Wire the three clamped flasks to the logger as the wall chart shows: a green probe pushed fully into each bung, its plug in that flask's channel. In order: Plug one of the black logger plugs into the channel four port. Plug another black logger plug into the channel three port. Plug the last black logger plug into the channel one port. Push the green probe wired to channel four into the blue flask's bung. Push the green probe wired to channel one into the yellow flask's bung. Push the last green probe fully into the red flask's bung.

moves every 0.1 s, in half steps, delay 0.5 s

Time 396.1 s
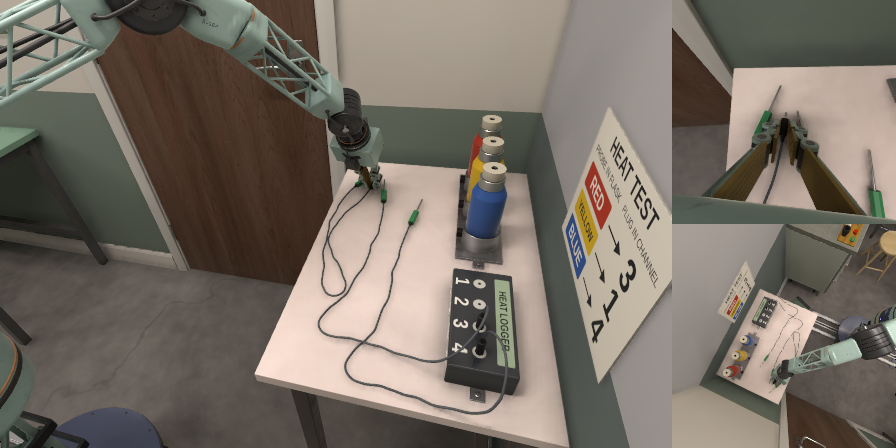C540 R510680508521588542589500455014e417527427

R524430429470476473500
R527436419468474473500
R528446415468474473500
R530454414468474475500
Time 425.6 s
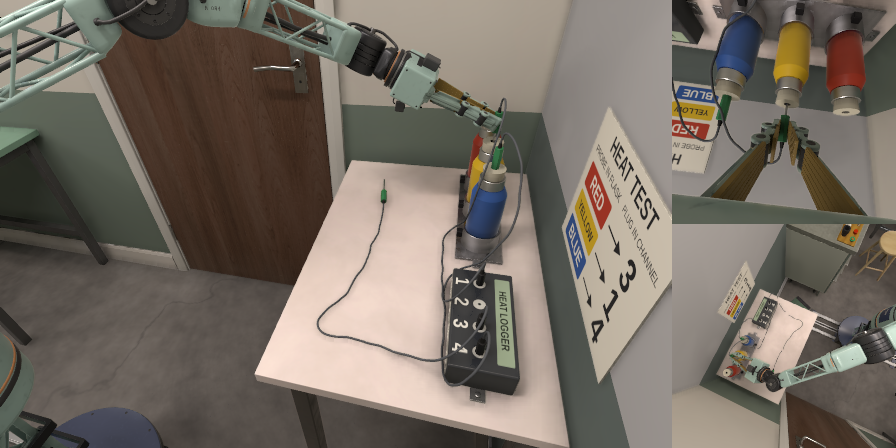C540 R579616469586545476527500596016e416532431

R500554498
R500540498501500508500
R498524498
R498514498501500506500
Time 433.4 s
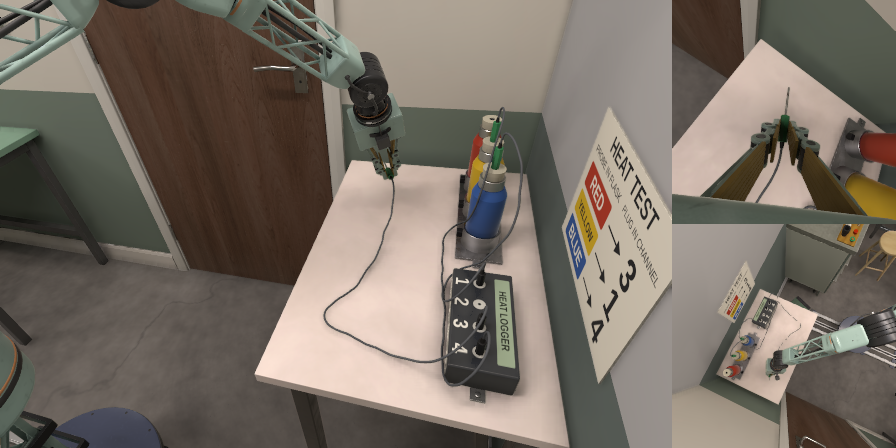C540 R523654492524591534593469519016e416511417

R561412512470464461500
R569414511468466460500
R575420512466466460500
R581424513462468459500
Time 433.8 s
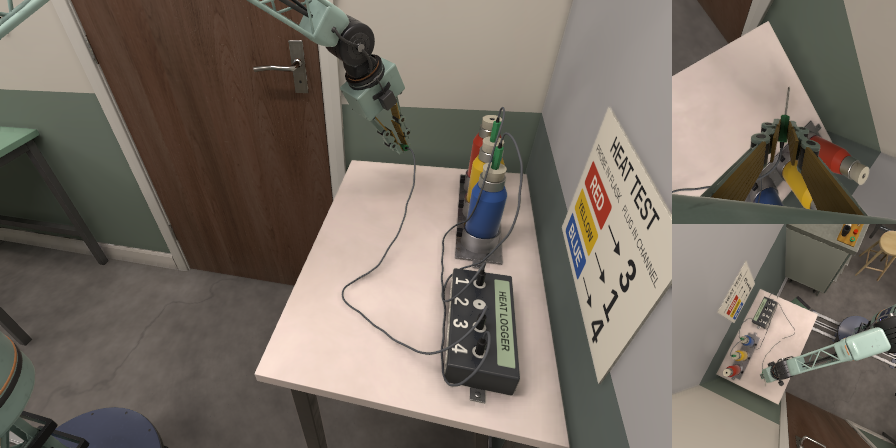C540 R532634494542587525570451552016e408501420

R589428512460472459500
R595438511458476459500
R602446506456480459500
R603458504458484459500
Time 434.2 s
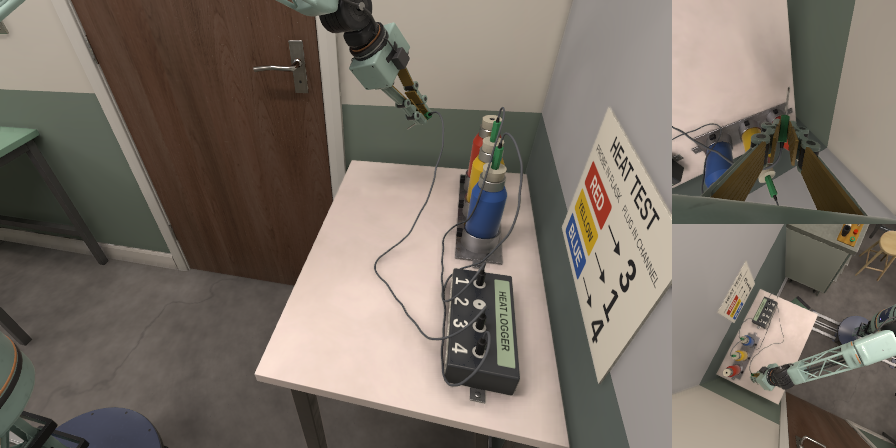C540 R546615496558579520537452580016e406499423

R599474502462490459500
R585488499469494465500
R565498498478498470500
R545504497487500478500
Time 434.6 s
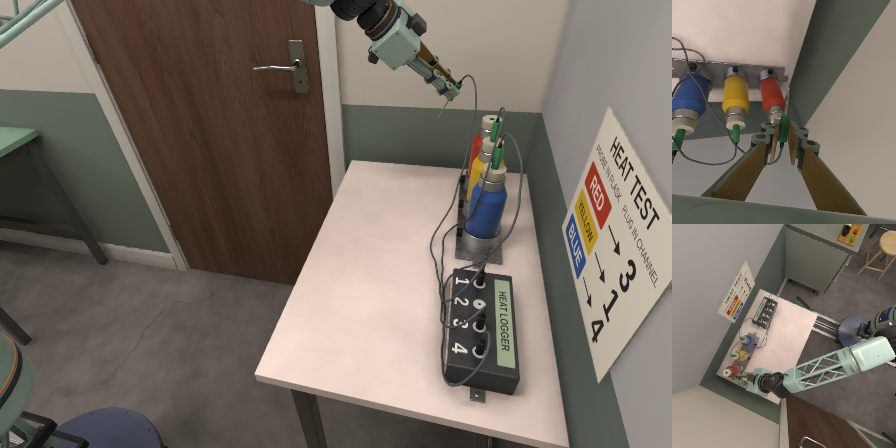C540 R568600498575565510506478597016e409510428

R527506498494500487500
R512506500
hold
R500500500500500498500
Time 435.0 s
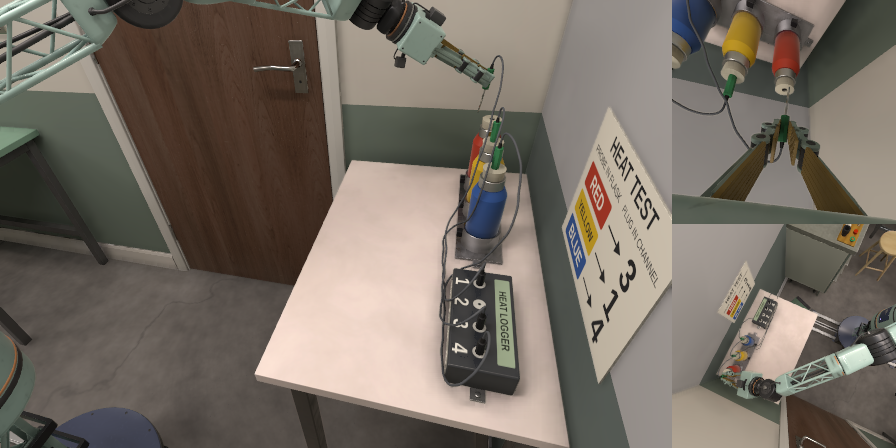C540 R584599498586551502499498600016e414530433

hold
hold
hold
hold
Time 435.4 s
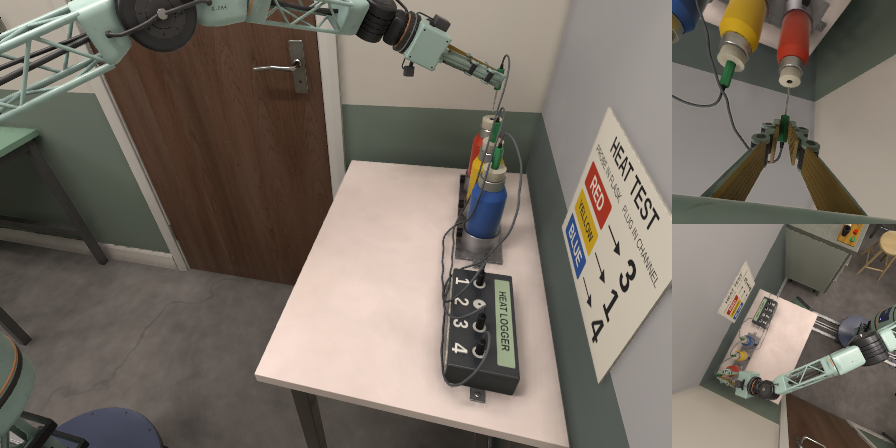C540 R586599498588547501499500600016e415535433

R502504500
R504510501
R504518501
R502522500
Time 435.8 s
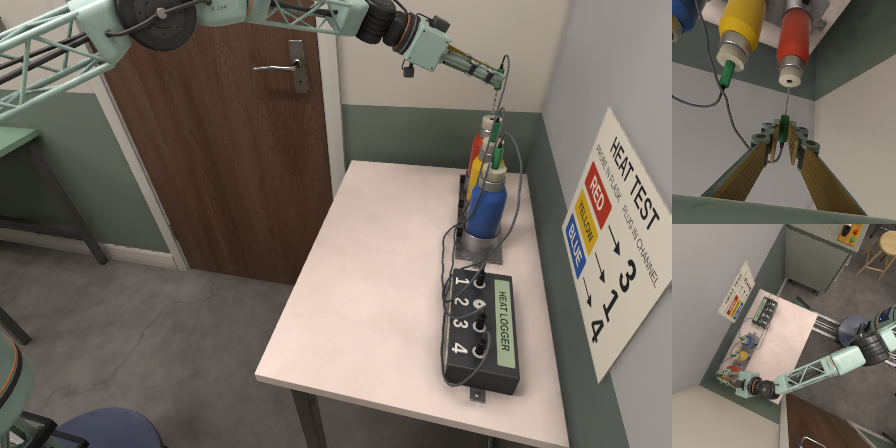C540 R586599498589547501499500600016e415535433

R500528500
R500536500
R500542500
R502546500
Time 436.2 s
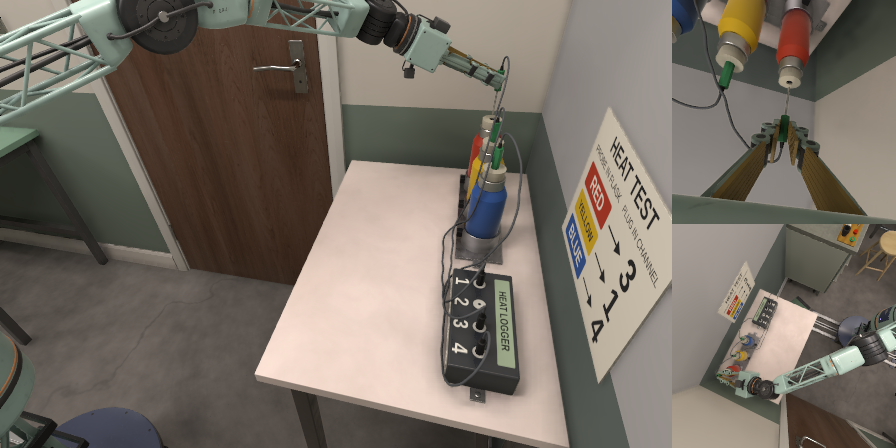C540 R587601498588547501499500600016e416537434

R500546500
R500556502
R502564500499500504500
R500576500498500510500
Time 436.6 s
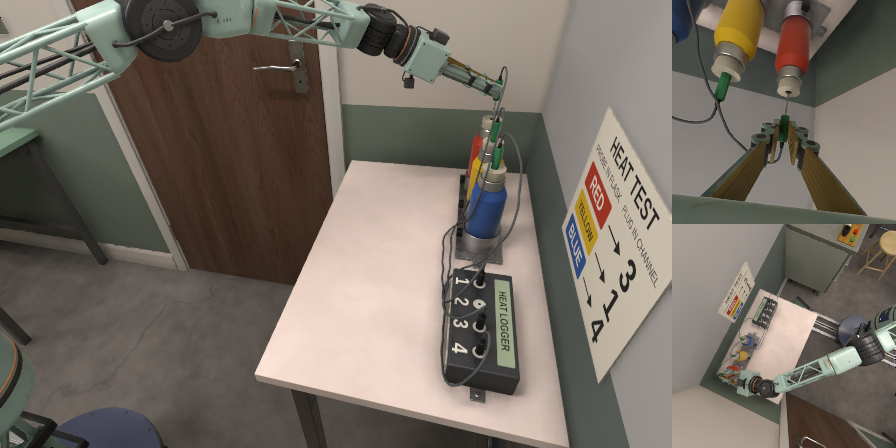C540 R587609498588547501499500600016e416541434

R502584498500500514500
R500578498500498514500
R500568498500498512500
R500564498
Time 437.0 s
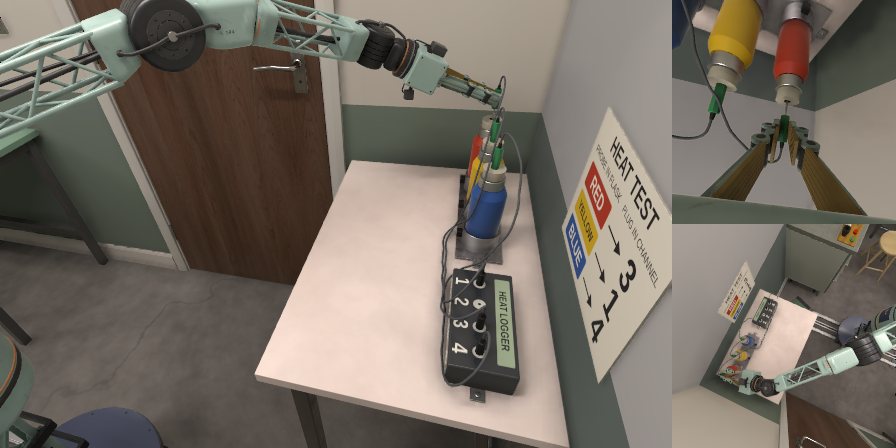C540 R587613498590544501499500600016e417545435

hold
R500552498
R498538498
R498524498501500506500
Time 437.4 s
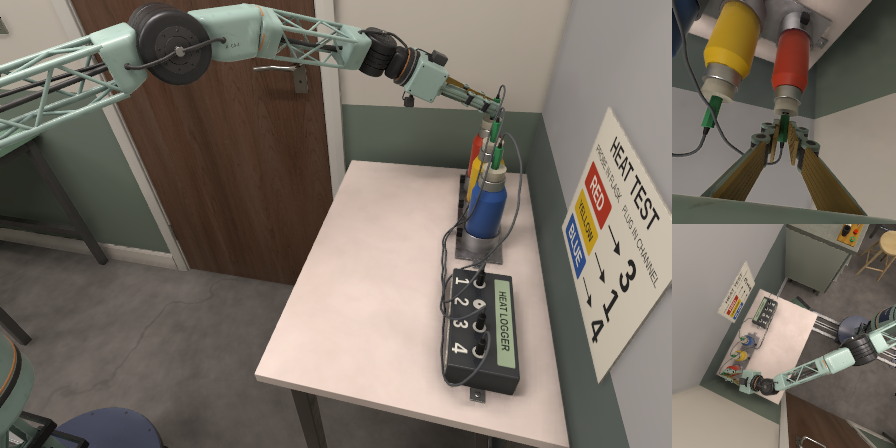C540 R587619498589546501499500600016e418551435

R498514498501500504500
R496506497
R496504499
R496504499500500502500
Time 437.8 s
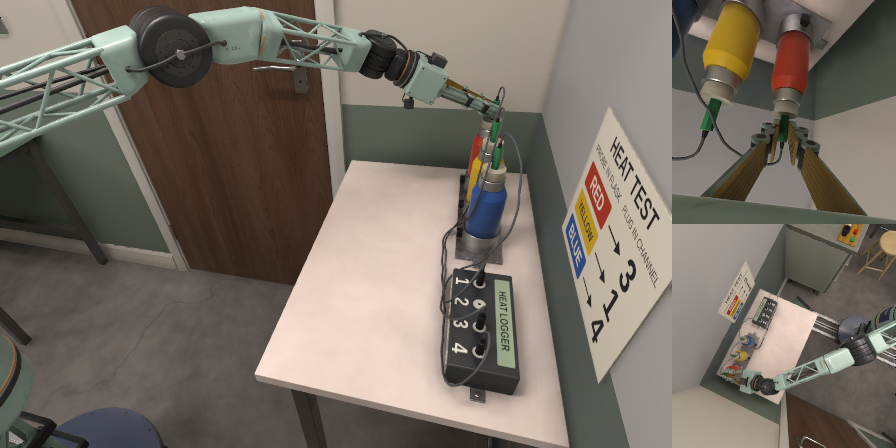C540 R587620498589546501499500600016e418551435

hold
hold
R500502500500500500500
hold
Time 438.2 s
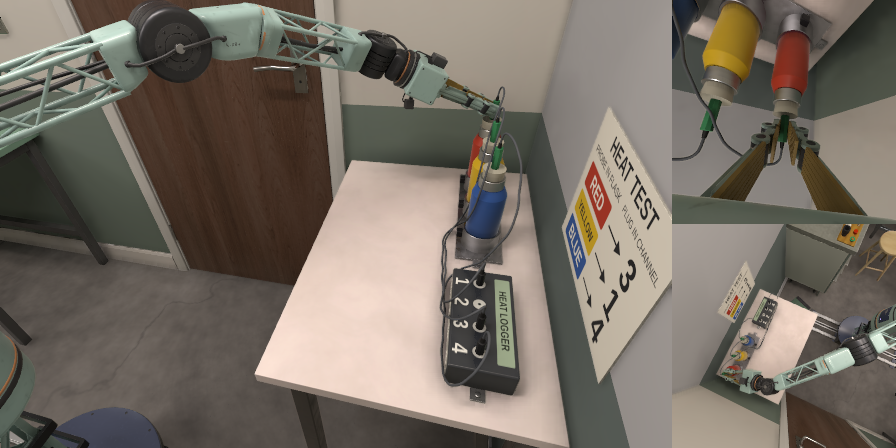C540 R587620498588547501499500600016e418549435

hold
hold
R500500500
hold
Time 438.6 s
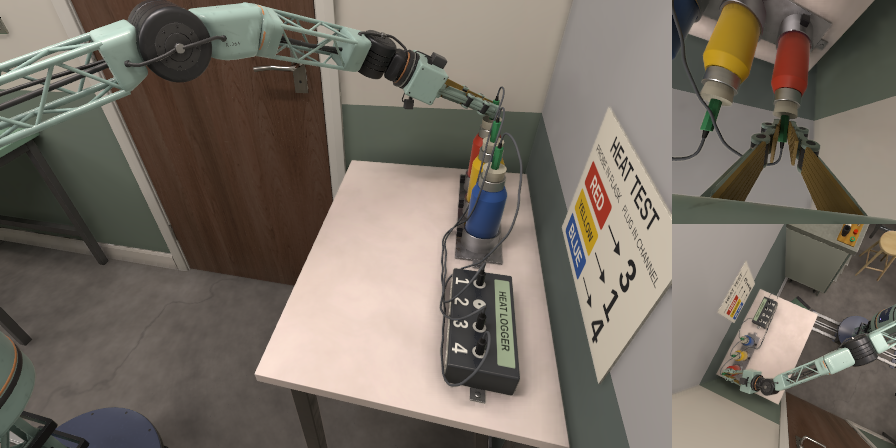C540 R587620498589545501499500600016e417549435

hold
hold
R500500500500500500515
hold
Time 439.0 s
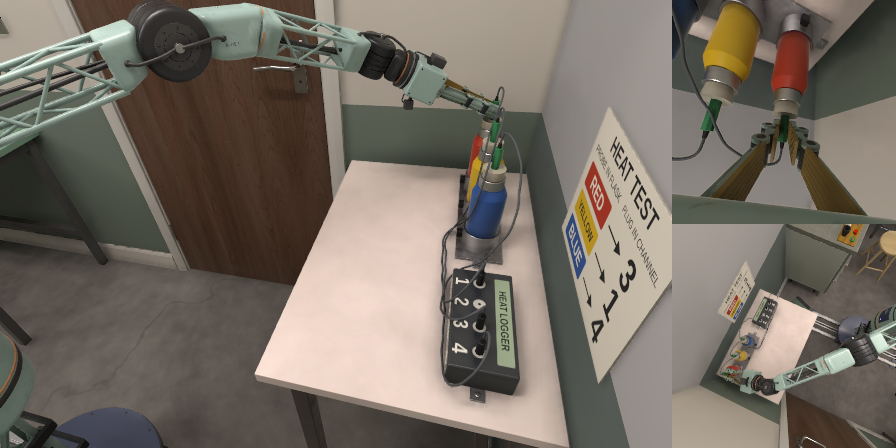C540 R587620498589545501499500600016e417548435

hold
hold
hold
R496498499500500502500
R486496498499500506500
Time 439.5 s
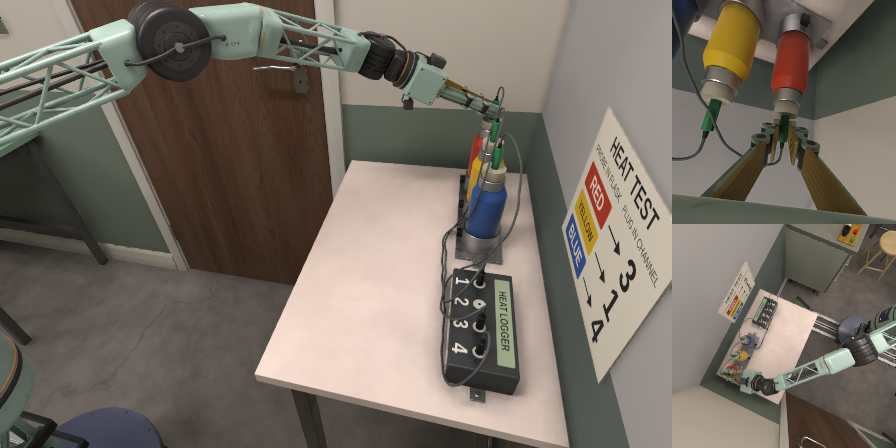C540 R587620498589546501499500600018e417548435

R468484499499500508500
R447468500497500506500
R429452499
R419444497500502502500
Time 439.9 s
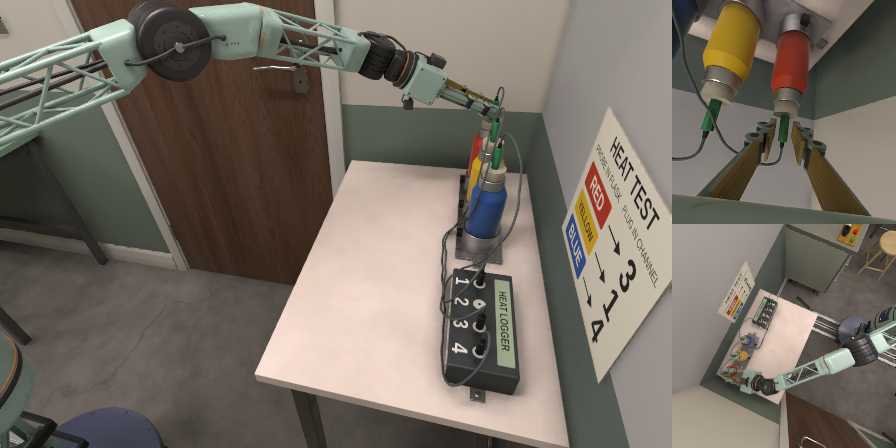C540 R587620498589546501499500600031e417548435

R420442495
R426442496502504502500
R442450497502504502500
R462464496
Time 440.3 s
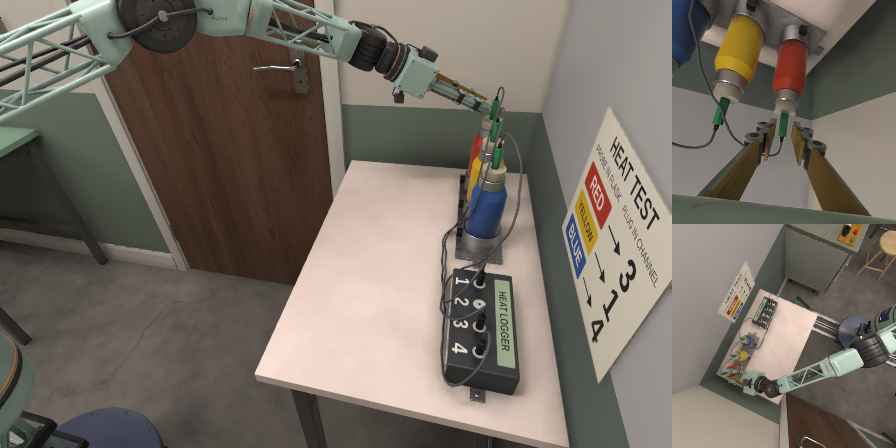C540 R577614498588548501498502600031e412529435

R482482497
R494494499
R498500500500500502500
hold
